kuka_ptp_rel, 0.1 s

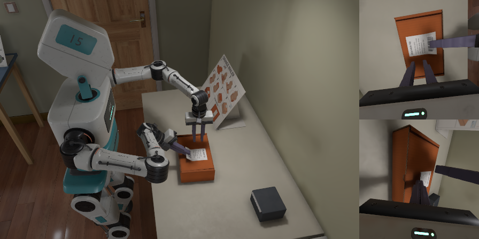R joints 86 16 -108 120 30 -91 21, 480 -20 104, 75 2 -67, 66 2 75, 0. L joints 93 10 -93 67 94 -89 -32, 540 39 140, 0 0 -100, -100 -3 0, 27. Torso joints 382. Base. Camera 424 -929 1156, 2 74 -67, 100 -4 -2

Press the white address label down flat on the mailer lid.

R: GRIP(0.1)
L: PTP_REL {A1 -0.85, A2 -3.22, A3 0.03, A4 -3.31, A5 -0.56, A6 0.36, A7 -0.08}
